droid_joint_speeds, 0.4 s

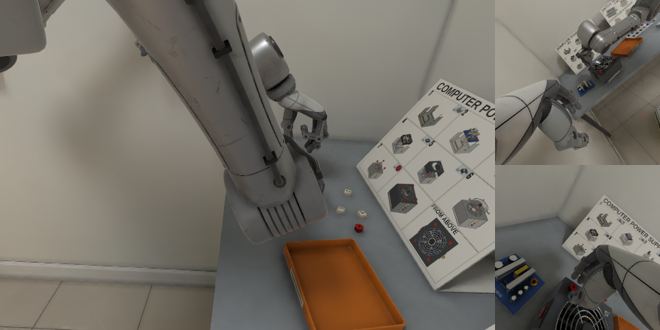R joints 25 13 -44 96 -14 -103 86, 607 -140 114, 4 -3 -100, 73 -68 5, 23, tips 15 31 134, 25 70 135, 7 70 135, -11 44 71. L joints 15 40 -4 133 65 -94 -9, 502 258 270, 0 0 -100, -56 83 0, 49, tips 13 -18 134, 25 -84 135, 6 -84 135, -11 -84 131. Torso joints 849. Base. Camera -1 -447 438, 69 52 -50, 63 -77 7

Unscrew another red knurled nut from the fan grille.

[0.01, -0.01, 0.00, -0.01, 0.01, 0.00, -0.01, 0.79, 0.001, 0.005, 0.000, 0.000, 0.000, 0.000, 0.000, -0.004, 0.000, 0.000, 0.000, 0.000, 0.00, 0.00, 0.00, 0.00, 0.00, 0.00, 0.00, 0.52, 0.000, 0.000, 0.000, 0.000, 0.000, 0.000, 0.000, 0.000, 0.000, 0.000, 0.000, 0.000, 0.000, 0.000, 0.000, 0.000]
